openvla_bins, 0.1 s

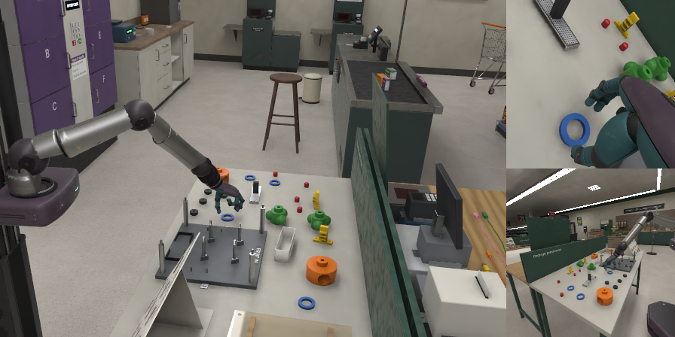R -100 161 1904, -4 92 40, 92 -13 37, 57, tips 15 11 124, 24 83 125, 6 83 125, -10 40 66, -22 40 59. Base. Camera 964, 4 -91 -40

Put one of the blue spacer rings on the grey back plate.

128 133 131 128 128 128 153 128 128 128 128 128 128 128 128 128 128 128 128 128 128 128 128 128 128
